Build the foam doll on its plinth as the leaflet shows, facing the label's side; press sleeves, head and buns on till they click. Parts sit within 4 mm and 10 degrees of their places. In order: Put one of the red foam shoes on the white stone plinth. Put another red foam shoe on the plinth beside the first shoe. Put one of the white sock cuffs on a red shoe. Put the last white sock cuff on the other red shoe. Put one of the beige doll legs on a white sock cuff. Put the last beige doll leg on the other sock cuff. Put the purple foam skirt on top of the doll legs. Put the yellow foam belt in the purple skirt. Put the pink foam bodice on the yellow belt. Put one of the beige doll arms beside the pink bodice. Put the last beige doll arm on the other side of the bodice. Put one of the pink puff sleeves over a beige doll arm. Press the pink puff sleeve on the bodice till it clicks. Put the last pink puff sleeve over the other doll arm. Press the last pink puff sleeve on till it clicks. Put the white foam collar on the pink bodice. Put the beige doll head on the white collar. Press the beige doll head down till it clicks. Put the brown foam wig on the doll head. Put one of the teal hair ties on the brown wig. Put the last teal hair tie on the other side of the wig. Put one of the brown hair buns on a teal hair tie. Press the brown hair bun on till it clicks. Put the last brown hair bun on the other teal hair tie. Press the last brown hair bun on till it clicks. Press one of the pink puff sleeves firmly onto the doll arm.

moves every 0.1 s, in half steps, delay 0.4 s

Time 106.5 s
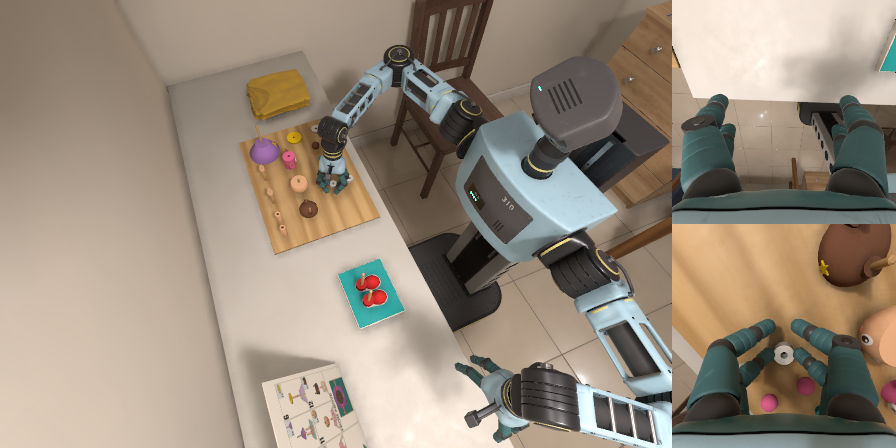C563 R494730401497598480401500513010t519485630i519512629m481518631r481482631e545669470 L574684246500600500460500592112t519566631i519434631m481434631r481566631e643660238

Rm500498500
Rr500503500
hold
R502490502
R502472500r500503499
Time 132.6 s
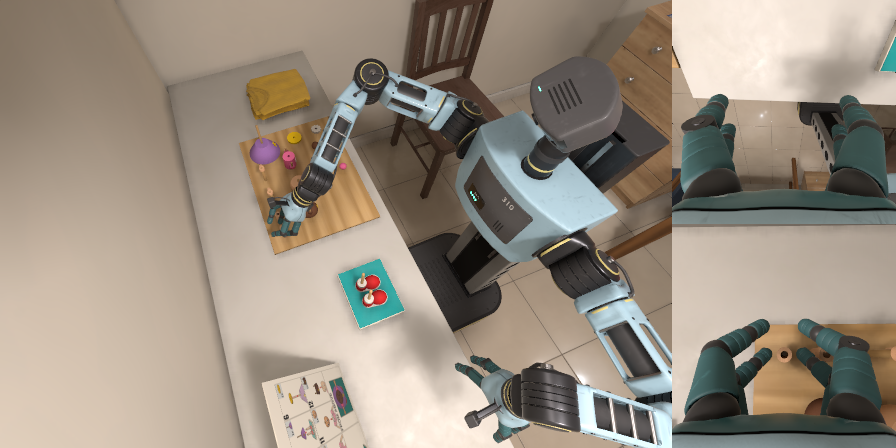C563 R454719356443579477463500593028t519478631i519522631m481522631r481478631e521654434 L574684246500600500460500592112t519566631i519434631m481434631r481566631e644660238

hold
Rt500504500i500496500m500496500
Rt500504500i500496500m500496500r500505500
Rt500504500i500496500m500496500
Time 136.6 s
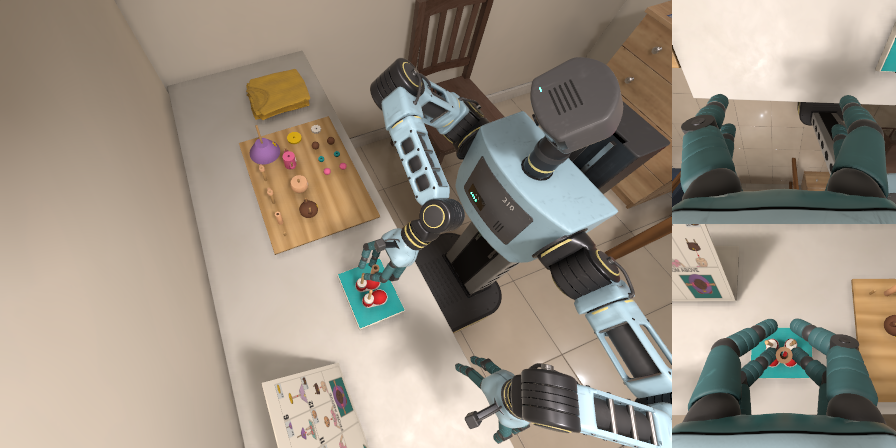C563 R522685307443579477462499593012t519486631i519514631m481515631r481485632e534627394 L574684246500600500460500592112t519566631i519434631m481434631r481566631e643660238

Rr500507497
Rm500493498
hold
Rm500492498
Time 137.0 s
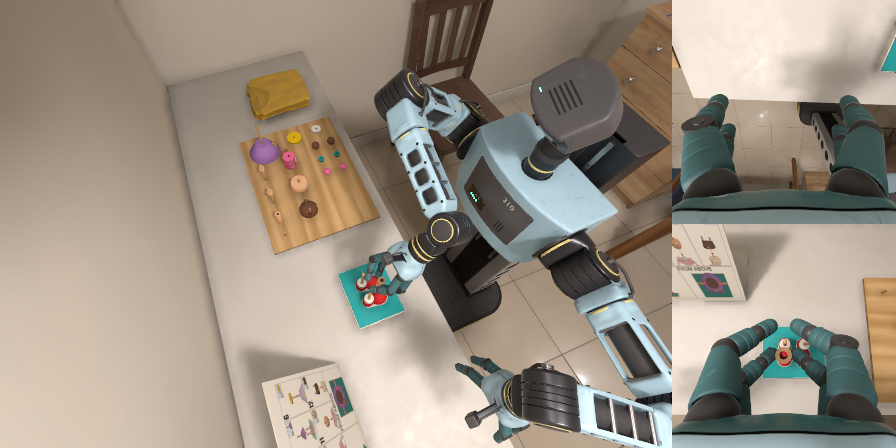C563 R523685304443579477462500592012t519486631i519514631m481515631r481485632e535628390 L574684246500600500460500592112t519566631i519434631m481434631r481566631e643660238

R500498504
R500498506
Rr500507498
R500500504m500491497
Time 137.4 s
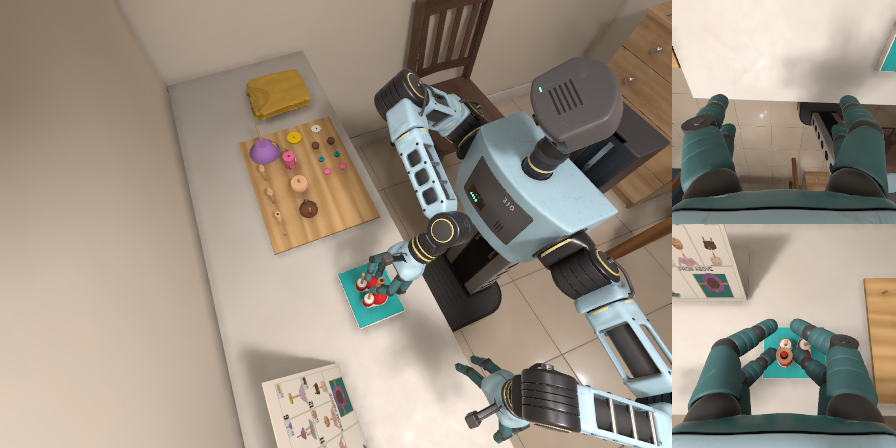C563 R523686304443579476462500592012t519486631i519514631m481515631r481486631e535628390 L574684246500600500460500592112t519566631i519434631m481434631r481566631e644660238

hold
Rr500508497
hold
hold
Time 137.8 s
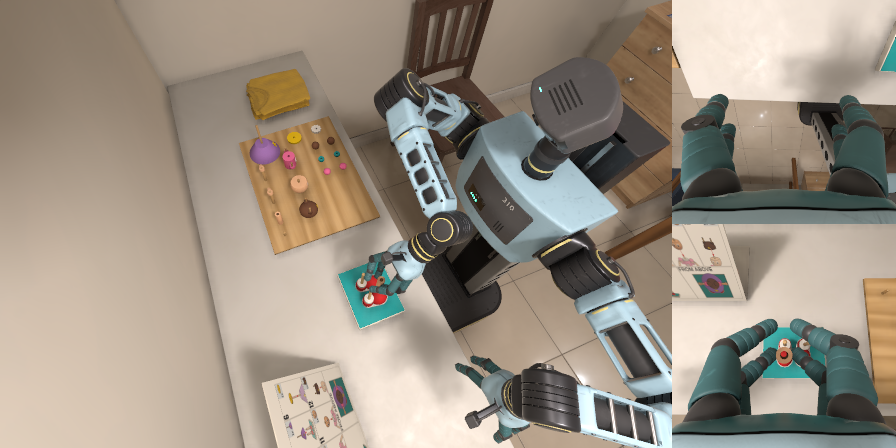C563 R523685305443579476462500592012t519486631i519514631m481515631r481485631e535628391 L574684246500600500460500592112t519566631i519434631m481434631r481566631e644660238

Rm500491496
Rr500509497
hold
hold
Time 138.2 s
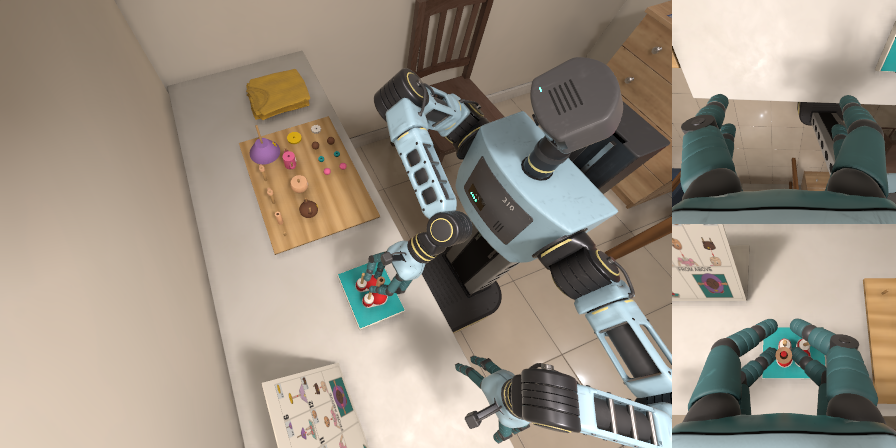C563 R523686305443579476462500592012t519486631i519514631m481514631r481485631e535628391 L574684246500600500460500592112t519566631i519434631m481434631r481566631e644660238

hold
R490500500
R480504495
R474506493
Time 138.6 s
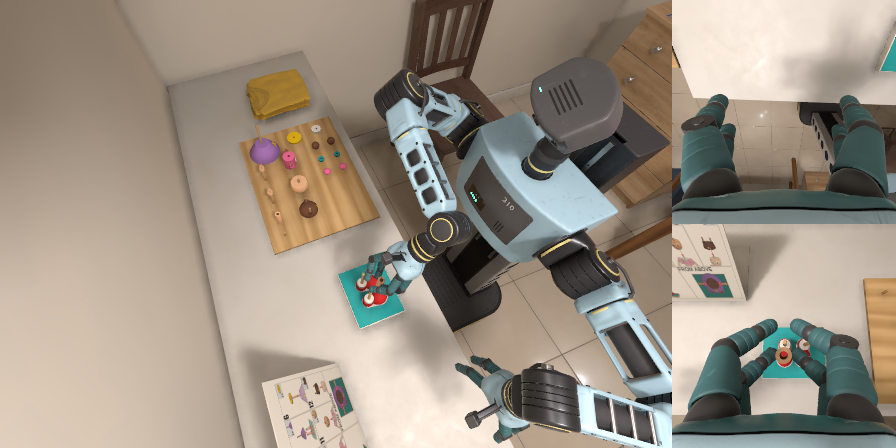C563 R523686305443579476462500592012t519486631i519514631m481514631r481485631e535628391 L574684246500600500460500592112t519566631i519434631m481434631r481566631e643660238

R476508493r500510497
R482510497
R492514500
R498518502
R500524502
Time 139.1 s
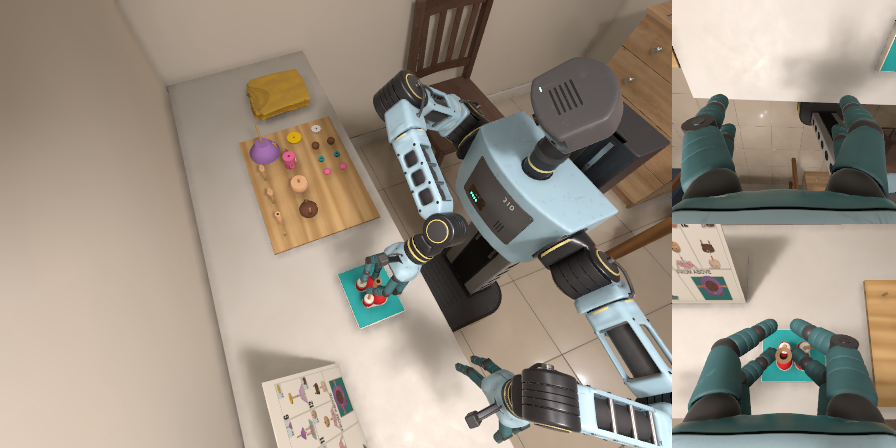C563 R520686304443579477462500592012t519486631i519514631m481514631r481485631e534629390 L574684246500600500460500592112t519566631i519434631m481434631r481566631e643660238

R500532502m500490497r500510496
R500540502
R502554504
R502566504
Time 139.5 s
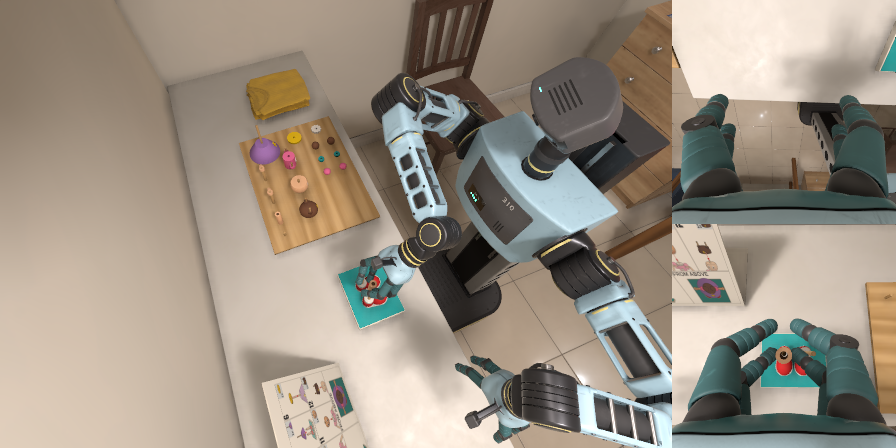C563 R518689303443579476462500592012t519486631i519514631m481515631r481486631e533630390 L574684246500600500460500592112t519566631i519434631m481434631r481566631e644660238

R502568504
R502564502m500489496
R502550502
R502536504
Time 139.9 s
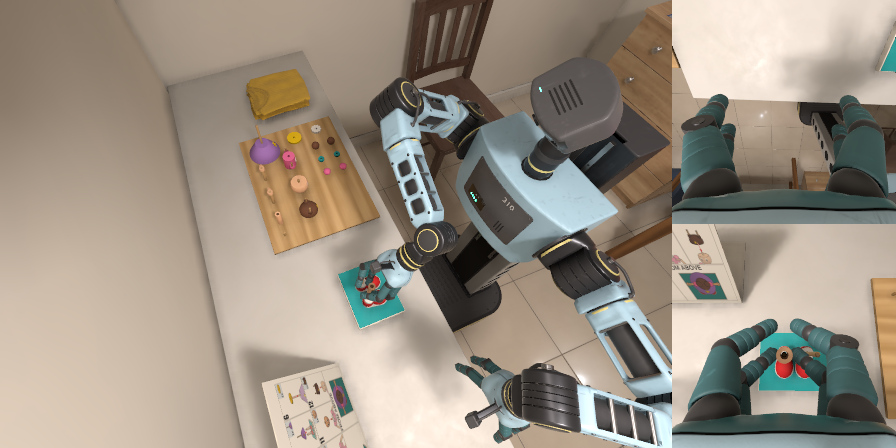C563 R518696303443579476462500592012t519486631i519514631m481515631r481486631e532633388 L574684246500600500460500592112t519566631i519434631m481434631r481566631e644660238

R502520504
R502510502
hold
Rm500489495
